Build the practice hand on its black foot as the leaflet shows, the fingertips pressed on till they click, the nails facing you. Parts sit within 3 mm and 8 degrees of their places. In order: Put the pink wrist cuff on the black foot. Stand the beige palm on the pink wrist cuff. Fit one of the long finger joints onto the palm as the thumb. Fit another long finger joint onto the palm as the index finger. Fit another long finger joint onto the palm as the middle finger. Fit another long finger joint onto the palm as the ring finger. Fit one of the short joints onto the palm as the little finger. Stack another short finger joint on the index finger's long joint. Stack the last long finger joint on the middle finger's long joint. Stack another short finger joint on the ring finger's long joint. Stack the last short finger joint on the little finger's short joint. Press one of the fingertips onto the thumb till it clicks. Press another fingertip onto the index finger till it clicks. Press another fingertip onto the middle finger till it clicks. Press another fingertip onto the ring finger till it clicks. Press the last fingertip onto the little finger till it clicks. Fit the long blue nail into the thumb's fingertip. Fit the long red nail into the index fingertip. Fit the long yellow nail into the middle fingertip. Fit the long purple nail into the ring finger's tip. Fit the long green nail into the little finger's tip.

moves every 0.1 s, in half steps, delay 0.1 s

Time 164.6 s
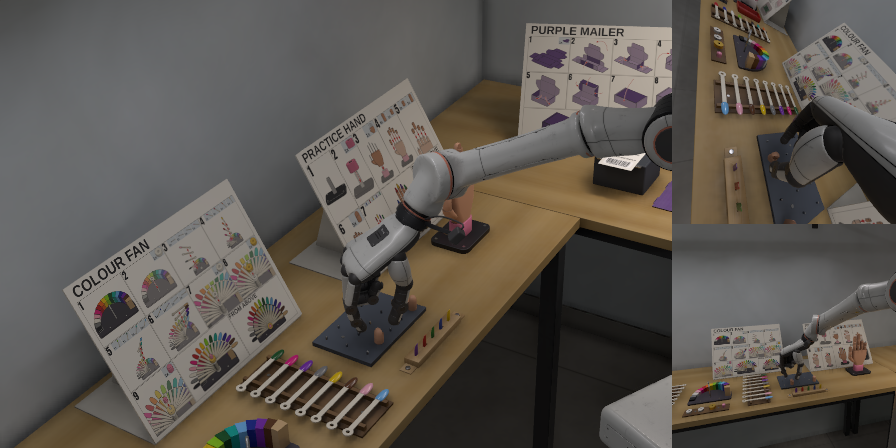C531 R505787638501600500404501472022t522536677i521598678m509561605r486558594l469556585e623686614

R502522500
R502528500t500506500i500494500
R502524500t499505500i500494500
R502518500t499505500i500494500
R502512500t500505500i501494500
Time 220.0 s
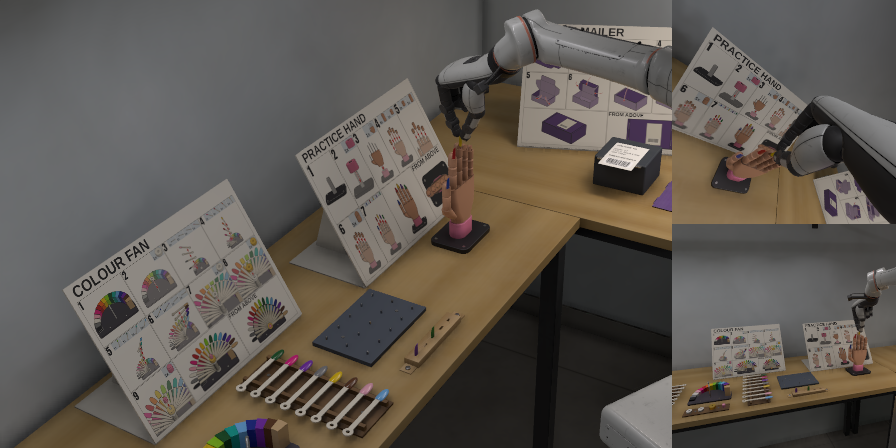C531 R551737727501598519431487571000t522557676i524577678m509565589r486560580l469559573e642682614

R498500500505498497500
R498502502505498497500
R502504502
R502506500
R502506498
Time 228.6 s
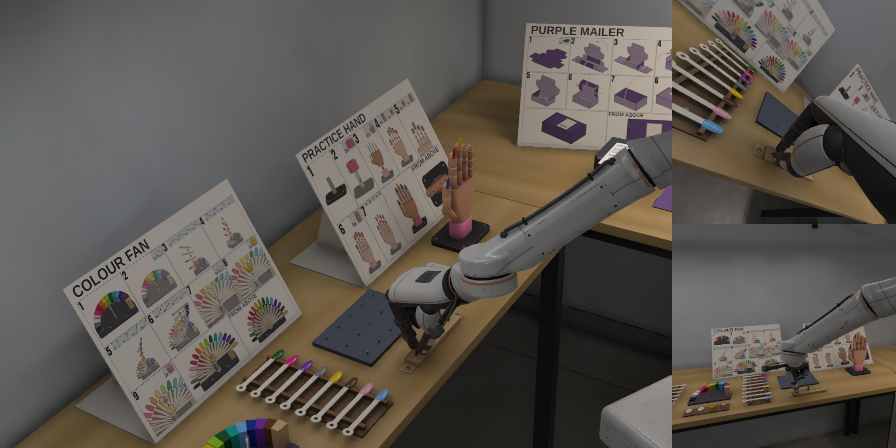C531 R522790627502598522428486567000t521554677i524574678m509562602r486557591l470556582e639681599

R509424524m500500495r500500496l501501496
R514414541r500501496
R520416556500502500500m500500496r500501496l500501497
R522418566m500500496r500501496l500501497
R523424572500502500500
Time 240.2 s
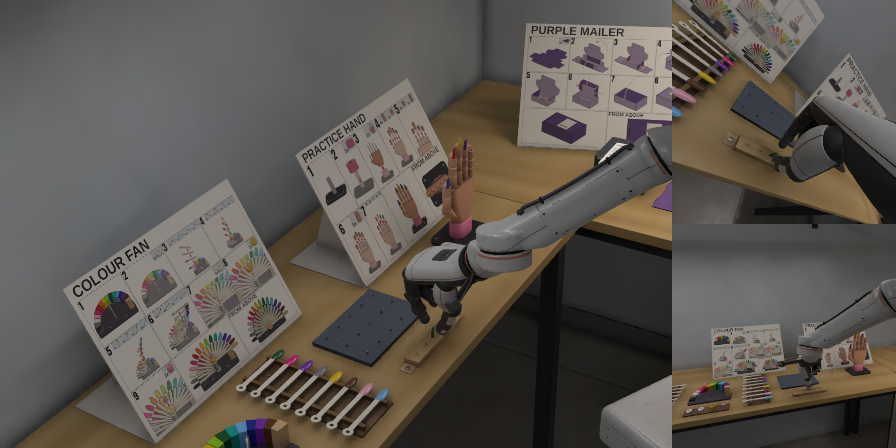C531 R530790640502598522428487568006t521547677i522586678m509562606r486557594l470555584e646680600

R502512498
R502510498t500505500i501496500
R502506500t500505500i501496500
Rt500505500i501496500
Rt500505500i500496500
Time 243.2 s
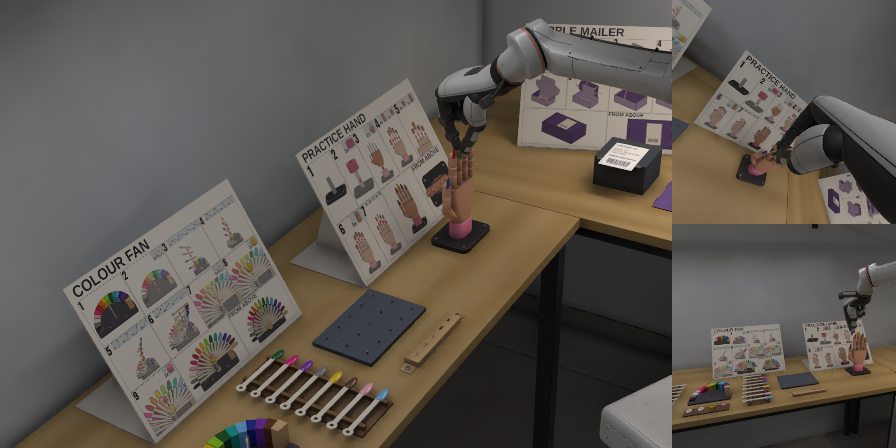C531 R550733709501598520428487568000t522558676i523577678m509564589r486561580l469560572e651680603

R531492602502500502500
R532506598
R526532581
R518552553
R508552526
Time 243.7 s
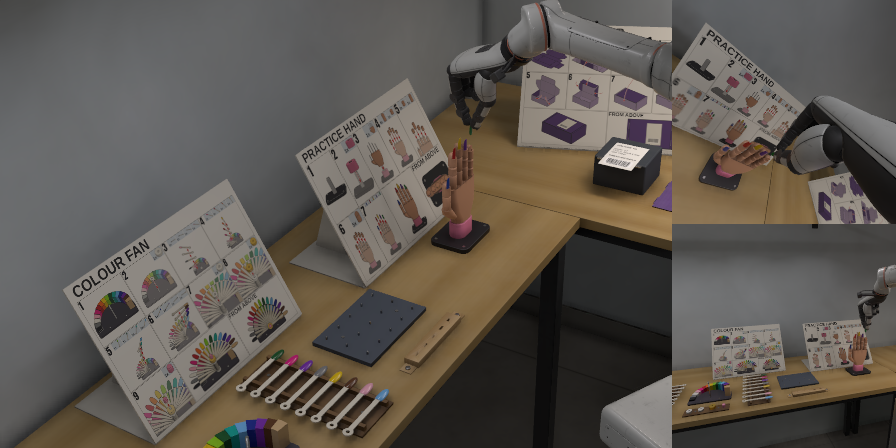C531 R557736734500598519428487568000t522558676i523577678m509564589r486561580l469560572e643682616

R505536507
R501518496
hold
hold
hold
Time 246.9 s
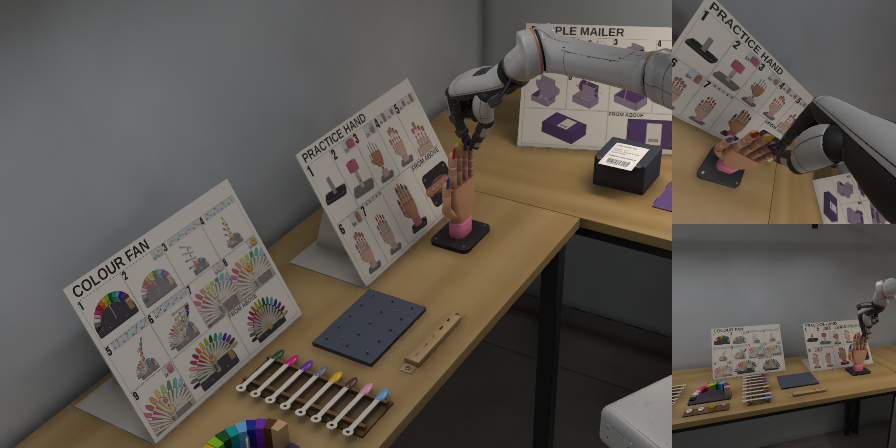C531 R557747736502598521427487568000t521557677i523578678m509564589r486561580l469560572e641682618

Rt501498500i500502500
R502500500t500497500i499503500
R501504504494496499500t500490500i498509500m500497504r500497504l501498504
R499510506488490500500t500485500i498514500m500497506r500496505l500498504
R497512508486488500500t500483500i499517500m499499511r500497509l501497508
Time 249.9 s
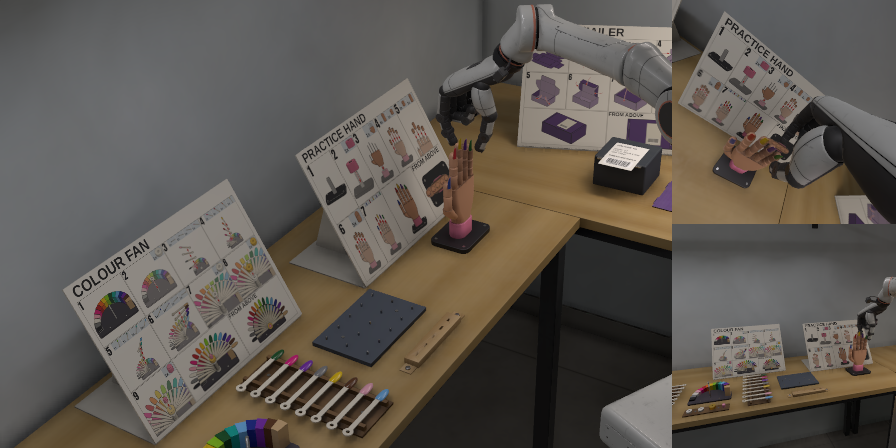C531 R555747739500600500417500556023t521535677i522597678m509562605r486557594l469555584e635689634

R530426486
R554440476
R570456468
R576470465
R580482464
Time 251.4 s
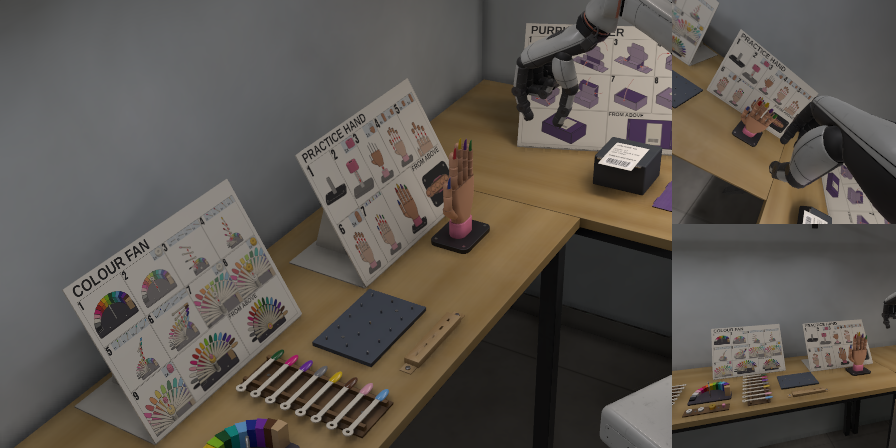C531 R591729722500600500417500556023t521536677i522597678m509562605r486557594l469555584e651680611

R502500498
hold
hold
hold
hold
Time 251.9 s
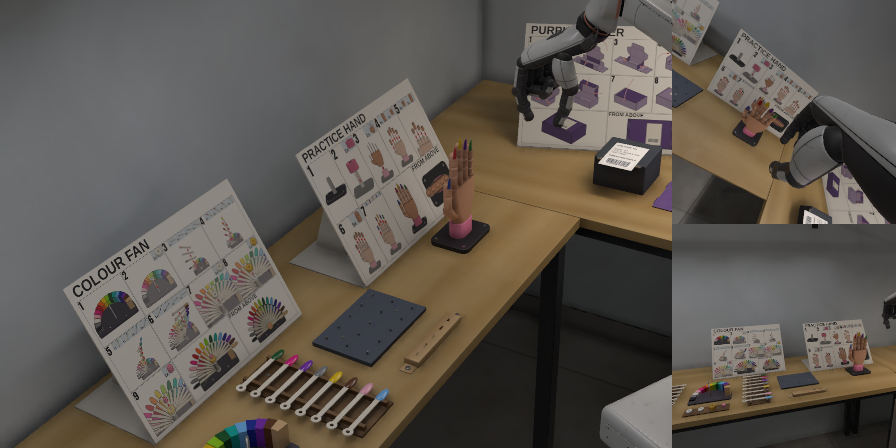C531 R591729722500600500417500556023t521536677i522597678m509562605r486557594l469555584e651680611

hold
hold
hold
hold
hold
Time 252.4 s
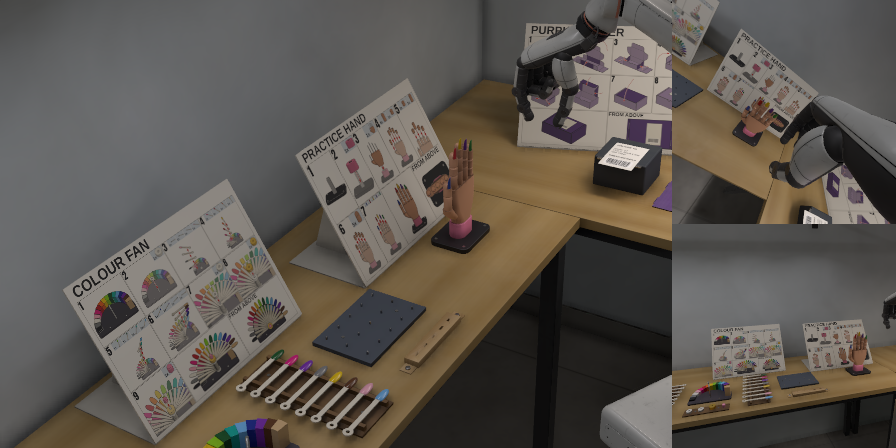C531 R591729722500600500417501556023t521536677i522597678m509562605r486557594l469555584e651680611

done
